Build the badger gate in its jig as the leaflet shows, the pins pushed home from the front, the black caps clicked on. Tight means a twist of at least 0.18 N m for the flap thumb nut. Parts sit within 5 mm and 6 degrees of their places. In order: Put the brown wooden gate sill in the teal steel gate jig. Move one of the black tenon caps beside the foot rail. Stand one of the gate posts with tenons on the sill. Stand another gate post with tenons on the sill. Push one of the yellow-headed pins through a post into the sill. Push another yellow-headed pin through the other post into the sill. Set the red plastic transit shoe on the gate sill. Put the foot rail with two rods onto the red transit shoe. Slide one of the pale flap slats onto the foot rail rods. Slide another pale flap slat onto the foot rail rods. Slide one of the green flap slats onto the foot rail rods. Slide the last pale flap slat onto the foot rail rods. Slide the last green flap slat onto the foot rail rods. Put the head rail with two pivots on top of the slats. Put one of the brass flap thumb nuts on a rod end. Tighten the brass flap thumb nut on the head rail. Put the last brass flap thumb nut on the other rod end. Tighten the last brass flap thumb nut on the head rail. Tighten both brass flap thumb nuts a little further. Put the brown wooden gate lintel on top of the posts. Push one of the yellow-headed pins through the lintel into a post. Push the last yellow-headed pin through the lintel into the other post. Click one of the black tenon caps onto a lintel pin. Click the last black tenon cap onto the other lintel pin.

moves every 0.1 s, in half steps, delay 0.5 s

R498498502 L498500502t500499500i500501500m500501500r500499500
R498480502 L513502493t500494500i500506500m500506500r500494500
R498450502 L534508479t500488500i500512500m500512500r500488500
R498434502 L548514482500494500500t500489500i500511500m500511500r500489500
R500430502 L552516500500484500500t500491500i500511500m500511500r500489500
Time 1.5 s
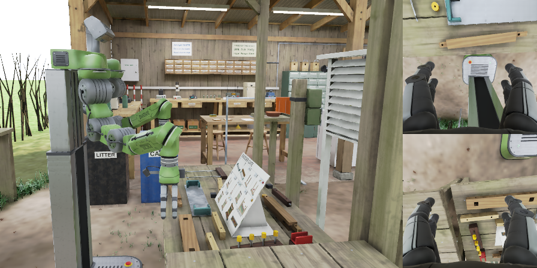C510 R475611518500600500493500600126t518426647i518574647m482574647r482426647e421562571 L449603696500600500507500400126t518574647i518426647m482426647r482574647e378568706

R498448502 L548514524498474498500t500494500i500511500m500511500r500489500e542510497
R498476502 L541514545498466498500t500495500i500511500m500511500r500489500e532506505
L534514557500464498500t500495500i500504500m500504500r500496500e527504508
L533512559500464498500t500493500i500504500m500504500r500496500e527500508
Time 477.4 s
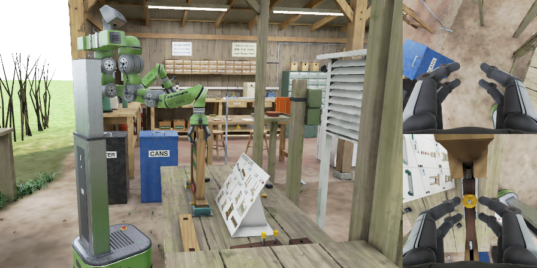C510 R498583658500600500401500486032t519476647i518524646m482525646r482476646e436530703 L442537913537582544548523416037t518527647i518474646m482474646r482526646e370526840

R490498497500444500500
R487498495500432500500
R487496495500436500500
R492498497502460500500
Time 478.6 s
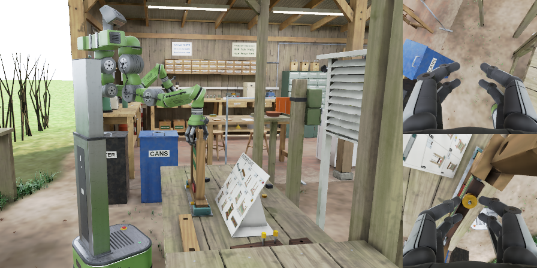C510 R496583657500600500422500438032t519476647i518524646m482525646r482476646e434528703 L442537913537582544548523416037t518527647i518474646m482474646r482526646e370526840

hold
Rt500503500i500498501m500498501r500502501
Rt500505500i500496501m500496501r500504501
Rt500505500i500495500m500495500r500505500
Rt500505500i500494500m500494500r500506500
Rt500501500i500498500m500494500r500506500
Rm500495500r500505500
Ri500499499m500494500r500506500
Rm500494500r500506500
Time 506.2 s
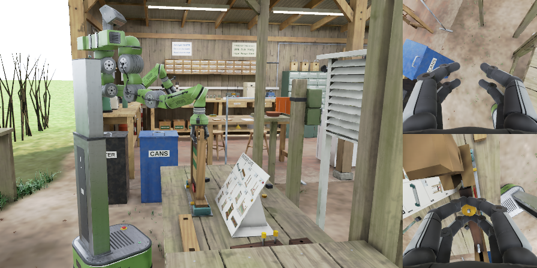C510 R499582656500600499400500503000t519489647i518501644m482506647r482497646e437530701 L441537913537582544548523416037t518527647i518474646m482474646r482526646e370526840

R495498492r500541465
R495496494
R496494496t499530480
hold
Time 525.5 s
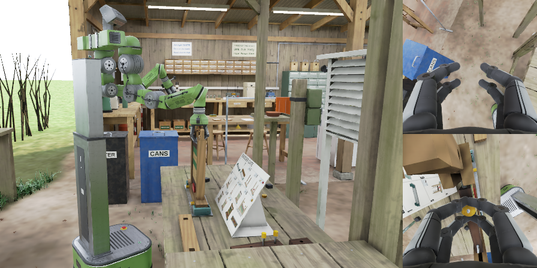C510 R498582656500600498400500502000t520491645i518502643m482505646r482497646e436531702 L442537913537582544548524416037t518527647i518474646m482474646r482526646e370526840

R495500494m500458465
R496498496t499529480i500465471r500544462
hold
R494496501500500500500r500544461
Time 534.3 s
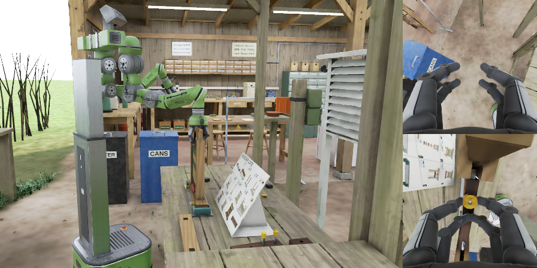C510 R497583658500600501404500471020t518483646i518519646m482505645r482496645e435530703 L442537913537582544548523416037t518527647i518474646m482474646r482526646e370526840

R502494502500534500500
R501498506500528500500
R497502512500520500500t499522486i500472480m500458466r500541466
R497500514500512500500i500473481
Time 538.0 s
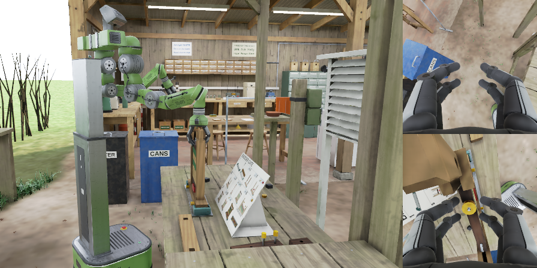C510 R498583655500600500400500510037t518474646i518526646m482526646r482474646e437531701 L441537913537582544548523416037t518527647i518474646m482474646r482526646e370526840

R496482500
R498490500
hold
hold
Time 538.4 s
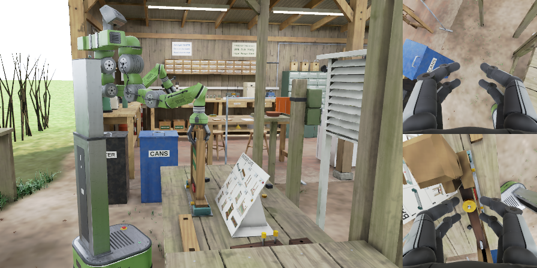C510 R498580655500600500400500509037t518474646i518526646m482526646r482474646e437530700 L441537913537582544548523416037t518527647i518474646m482474646r482526646e370526840

hold
R496496500
hold
R496498502500496500500t500502499i500496499m500496499r500504499
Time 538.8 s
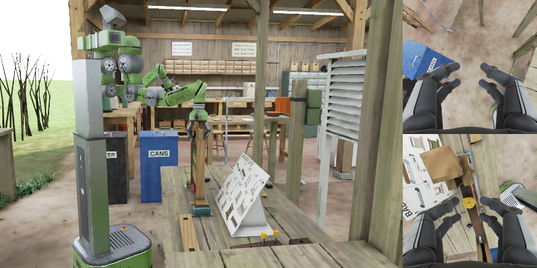C510 R498577655500600500400500510036t518474646i518526646m482526646r482474646e437528700 L441537913537582544548523416037t518527647i518474646m482474646r482526646e370526840

R497502506500488500500t500514496i500480494m500480494r500520494
R495504511500480500500t500503500i500495499m500495499r500505499
R493504513500474498500t500513496i500481493m500481493r500519493
R495504513500474498500t500493502i500510503m500510503r500490503
R495510511500480500500t500493502
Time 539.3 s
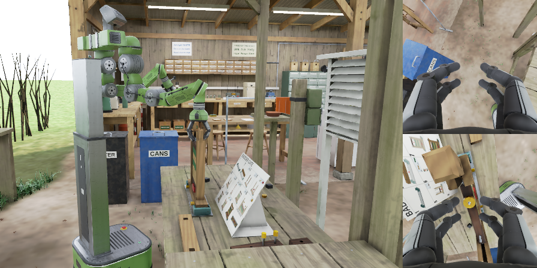C510 R498576655500600500400500510036t518474646i518526646m482526646r482474646e437528700 L441537913537582544548523416037t518527647i518474646m482474646r482526646e370526840

R497512506500488500500
R496516502
R498516500
R498514500
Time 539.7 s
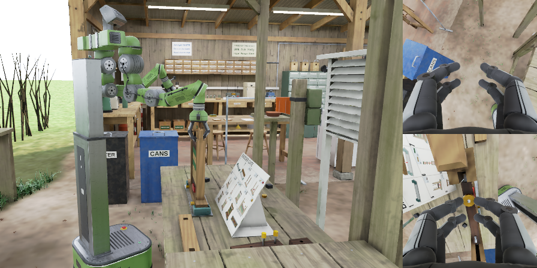C510 R498578656500600500400500496015t518483644i518514643m482514643r482486643e436529702 L442537913537582544548523416037t518527647i518474646m482474646r482526646e370526840

R496506500
R496502500
hold
hold
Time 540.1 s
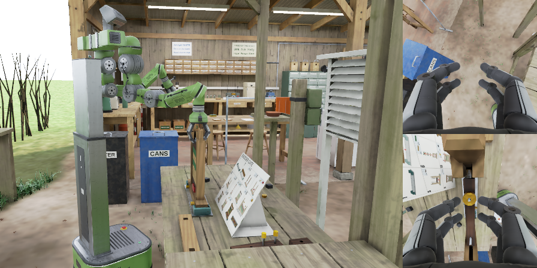C510 R497580658500600500401500485032t518476646i518524646m482524646r482476646e435530703 L441537913537582544548523416037t518527647i518474646m482474646r482526646e370526840

hold
hold
hold
R496500502
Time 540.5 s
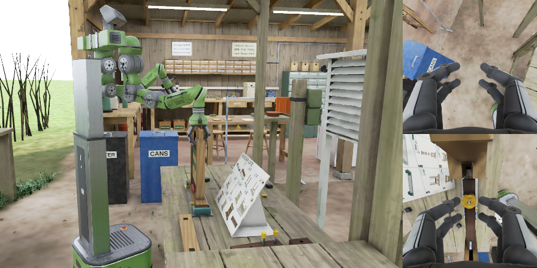C510 R498583658500600500401500486033t518476646i518524646m482524646r482476646e435531703 L441537913537582544548523416037t518527647i518474646m482474646r482526646e370526840

hold
R498498500
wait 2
R494498499500476500500
R490498499500458500500
R492498499500470500500
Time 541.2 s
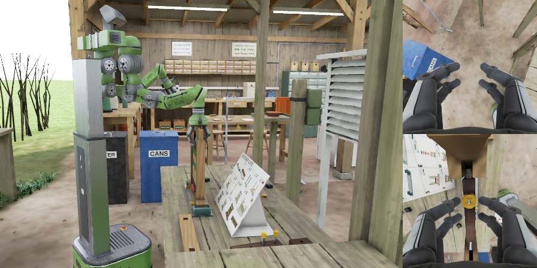C510 R497583658500600500401500486033t518476646i518524646m482524646r482476646e435531703 L441537913537582544548523416037t518527647i518474646m482474646r482526646e370526840

hold
R496498500500498500500
hold
hold
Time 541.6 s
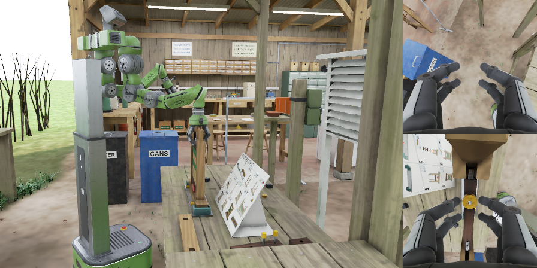C510 R497583658500600500403500474033t518476646i518524646m482524646r482476646e435531703 L442537913537582544548523416037t518527647i518474646m482474646r482526646e370526840

Rt500502500i500498500m500498500r500502500
Rt500504500i500496500m500496500r500504500
Rt500504500i500496500m500496500
Rt500504500i500496500m500496500r500504500
Rt500499500i500496500m500496500r500504500
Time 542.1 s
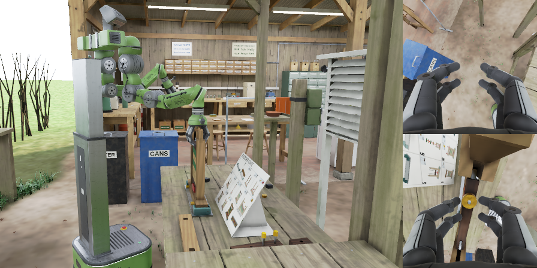C510 R497583658500600500406500465033t518476646i518524646m482524646r482476646e435530703 L441537913537582544548523416037t518527647i518474646m482474646r482526646e370526840

Rt500499500i500501500m500496500r500504500
Ri500501500m500496500r500504500
Rm500496500r500504500
Rm500496500r500504500
Rm500496500r500504500
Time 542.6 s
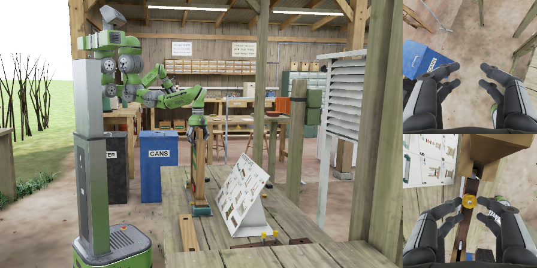C510 R497583658500600500406500465026t518479647i518521646m482520646r482479646e435530703 L441537913537582544548523416037t518527647i518474646m482474646r482526646e370526840

Rm500496500r500504500
Rm500496500r500504500
Rm500496500r500504500
Rm500496500r500504500
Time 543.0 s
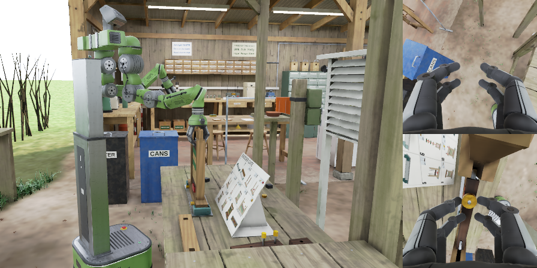C510 R497583658500600500406500466027t518478647i518521647m482516646r482484646e435530703 L441537913537582544548523416037t518527647i518474646m482474646r482526646e370526840

Rm500496500r500504500
Rm500495500r500504500
Rt500506498i500491497m500492496r500508496
Rt500520492i500472488m500475485r500526485
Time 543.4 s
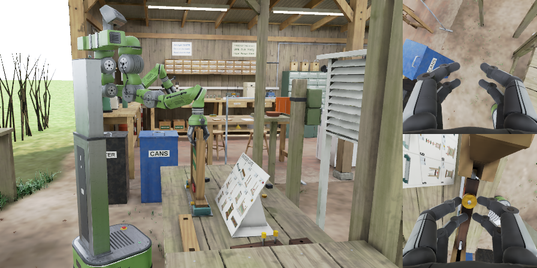C510 R497583658500600500406500466027t518478647i518521647m482511646r482489646e435530703 L441537913537582544548523416037t518527647i518474646m482474646r482526646e370526840

Rt500502499i500497499m500496498r500504498
Rt500514495i500479492m500479489r500521489
Rt500527487i500463479m500464474r500536474
Rt500533481i500455470m500457464r500543464
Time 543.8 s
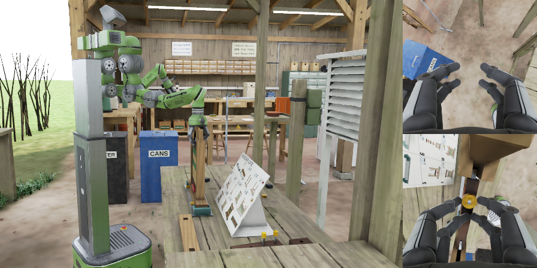C510 R497583658500600500406500466027t518478647i518521647m482507647r482493647e435530703 L441537913537582544548523416037t518527647i518474646m482474646r482526646e370526840

Ri500456471r500542465
Rt501532482m500457465r500542465
hold
hold
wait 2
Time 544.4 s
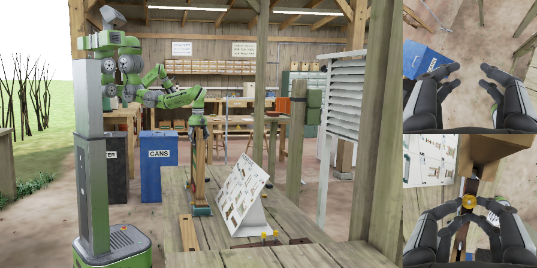C510 R497583658500600500406500465020t518482645i518518645m482504645r482495645e435530703 L441537913537582544548523416037t518527647i518474646m482474646r482526646e370526840

R498494500
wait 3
R498494500500508498500
R498494500500516498500
R500494500500524500500
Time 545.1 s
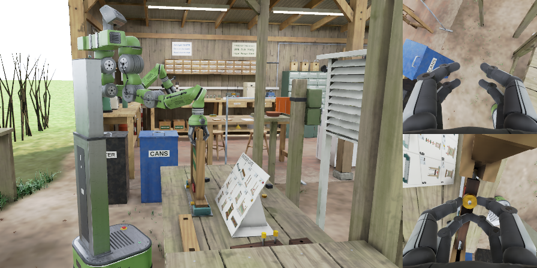C510 R497583658500600500406500465020t518482645i518518645m482504645r482495645e435530703 L441537913537582544548523416037t518527647i518474646m482474646r482526646e370526840

R502494500500530500500
R502496502500532498500
R502496504500532498500
R499502512502526500500t499519489i500471480m500458465r500543465
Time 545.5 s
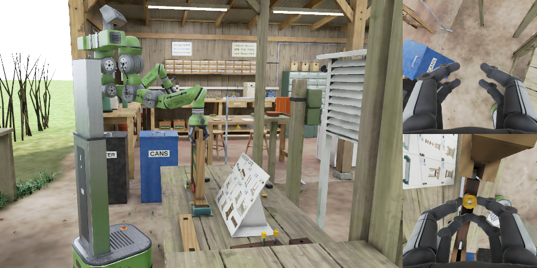C510 R497583658500600500405500468020t518482645i518518645m482504645r482495645e435530703 L442537913537582544548523416037t518527647i518474646m482474646r482526646e370526840

R500500516502520500500
hold
Rt499494506i500508507m500501502r500499502
Rt499495505i500506506m500500501
